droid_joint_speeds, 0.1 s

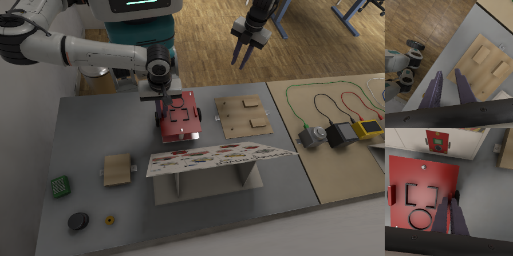R joints 100 17 -101 95 -81 81 -93, 440 -31 120, 0 0 -100, -20 -98 0, 8. L joints 110 78 -97 127 100 -97 -9, 340 330 184, 0 0 -100, 85 53 0, 29. Torso joints 352. Base. Camera 813 -123 736, -40 25 -88, 37 93 10

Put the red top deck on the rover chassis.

[-0.04, 0.00, -0.02, 0.01, -0.04, -0.03, 0.00, 1.00, 0.00, 0.00, 0.00, 0.00, 0.00, 0.00, 0.00, 0.77, 0.000, 0.000, 0.000, 0.00]
